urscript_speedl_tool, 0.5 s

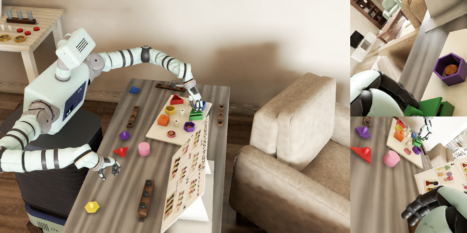R -253 1133 1057, 0 100 1, 75 0 66, 32, tips 13 17 104, 18 61 105, 3 62 105. L 109 1186 1563, 2 100 -3, -68 3 73, 9, tips 12 -28 104, 18 -48 105, 3 -50 105. Base. Camera 1260, 0 62 78, 100 -1 0

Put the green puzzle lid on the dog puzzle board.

speedl(in_tool([0.000, 0.000, 0.000, 0.00, 0.00, 0.00]), a=5) # right
rq_move(155) # right
set_thumb([0.000, 0.000, 0.000]) # right
set_index([0.000, 0.000, 0.000]) # right
set_middle([0.000, 0.000, 0.000]) # right
speedl(in_tool([0.001, 0.002, 0.021, 0.00, 0.00, -0.01]), a=5) # left
rq_move(255) # left
set_thumb([0.000, 0.000, 0.000]) # left
set_index([0.000, 0.000, 0.000]) # left
set_middle([0.000, 0.000, 0.000]) # left
set_base([0.000, 0.000, 0.000])
